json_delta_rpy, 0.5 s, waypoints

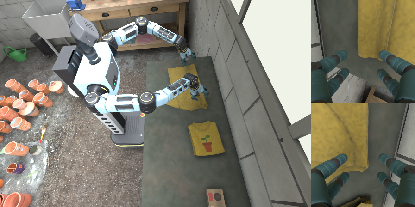R 686 -54 885, 41 5 -91, 91 8 42, 51, tips 19 -33 131, 19 33 131, -19 33 131, -19 -33 131. L 645 287 887, 42 5 -91, -90 -12 -42, 51, tips 19 34 131, 19 -33 131, -19 -33 131, -19 33 131. Base. Camera 471 -634 1805, -10 50 -86, 99 1 -11

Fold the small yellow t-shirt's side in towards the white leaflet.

{"right": {"position": {"x": -188.0, "y": 32.8, "z": -12.5}, "rotation": {"roll": -0.9, "pitch": 16.9, "yaw": -23.2}, "grip": 0.46, "thumb": {"thumb_x": 0.0, "thumb_y": 0.6, "thumb_z": 0.1}, "index": {"index_x": 0.0, "index_y": -0.2, "index_z": 0.1}, "middle": {"middle_x": 0.0, "middle_y": -0.2, "middle_z": 0.1}, "ring": {"ring_x": 0.0, "ring_y": -0.2, "ring_z": 0.1}}, "left": {"position": {"x": -131.2, "y": -21.1, "z": -13.0}, "rotation": {"roll": -2.1, "pitch": 17.0, "yaw": -0.8}, "grip": 0.44, "thumb": {"thumb_x": 0.0, "thumb_y": -1.0, "thumb_z": 0.0}, "index": {"index_x": 0.0, "index_y": 1.3, "index_z": 0.0}, "middle": {"middle_x": 0.0, "middle_y": 1.7, "middle_z": -0.2}, "ring": {"ring_x": 0.0, "ring_y": -1.3, "ring_z": 0.0}}}
